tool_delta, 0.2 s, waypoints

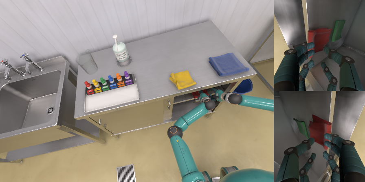R 419 1038 540, -31 72 62, 13 68 -72, 25, tips 0 -22 145, 12 21 146, -12 21 147. L 345 1036 528, 8 72 69, -14 -68 72, 25, tips 0 21 146, 12 -21 147, -12 -21 147. Base. Camera 1665, -15 85 51, 98 18 0

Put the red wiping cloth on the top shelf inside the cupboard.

R500492501499500500499t500500500i500500500m500500500 L501508501501500500499t500500500i500500500m500500500 B500500500
